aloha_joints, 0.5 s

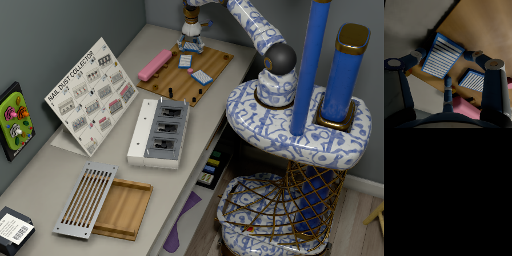R joints 39 70 5 57 -7 53 -133, 551 -370 28, 0 -2 -100, -17 99 -2, 79, tips 0 -56 147, 37 22 147, -37 22 147. Torso joints 580. Base. Camera -214 1438 1462, 28 -65 -71, -92 -38 -1
[0.679, 1.220, 0.083, 0.990, -0.117, 0.921, -2.317, 0.55, 0.000, -0.056, 0.147, 0.037, 0.022, 0.147, -0.037, 0.022, 0.147, 0.580, 0.000, 0.000, 0.000]

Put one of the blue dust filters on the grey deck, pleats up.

[0.679, 1.220, 0.083, 0.990, -0.117, 0.919, -2.317, 0.37, 0.000, -0.037, 0.146, 0.030, 0.016, 0.146, -0.029, 0.016, 0.146, 0.580, 0.000, 0.000, 0.000]
